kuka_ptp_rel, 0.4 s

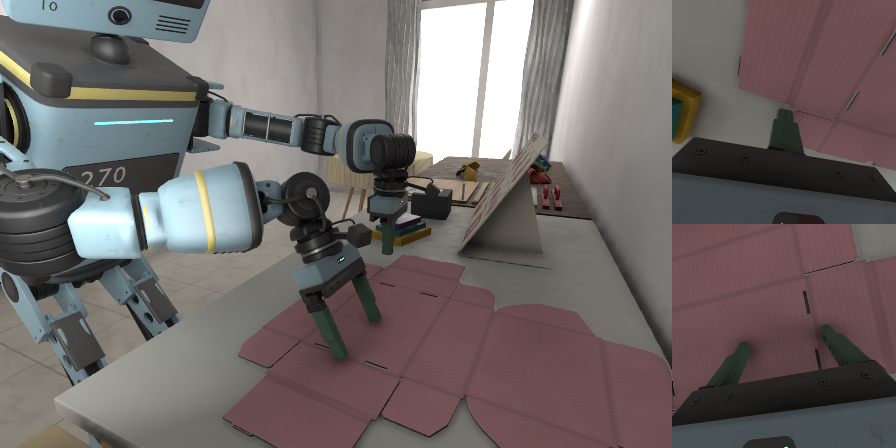R joints 99 13 -78 71 46 -77 62, 676 -70 18, 46 -3 -89, -7 -100 0, 99. L joints 107 29 -81 68 80 -90 39, 624 216 39, -1 0 -100, 0 -100 0, 0. Torso joints 383. Base. Camera 864 -517 331, -43 86 -30, 90 44 0

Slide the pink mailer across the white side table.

R: PTP_REL {A1 -2.07, A2 6.44, A3 -2.01, A4 18.07, A5 -1.47, A6 -5.78, A7 8.91}
R: GRIP(99.0)
L: PTP_REL {A1 -0.11, A2 -0.09, A3 -0.04, A4 -0.24, A5 -0.01, A6 0.10, A7 -0.14}
